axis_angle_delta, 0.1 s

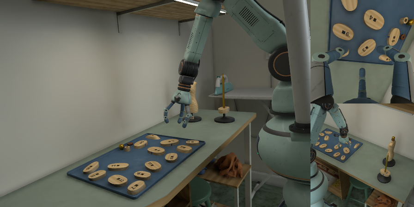R 438 24 117, 19 20 -96, 95 -28 13, 78, tips 0 -47 146, 41 24 146, -41 24 147. Base. Camera -131 950 419, 58 -79 -19, -81 -58 -9

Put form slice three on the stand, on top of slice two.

position: 3.6 0.4 -1.9; rotation: -0.08 -0.98 -0.16 0.3; gripper: 7.9; thumb: 0.0 0.0 0.0; index: 0.0 0.0 0.0; middle: 0.0 0.0 0.0
base: 0.0 0.0 0.0
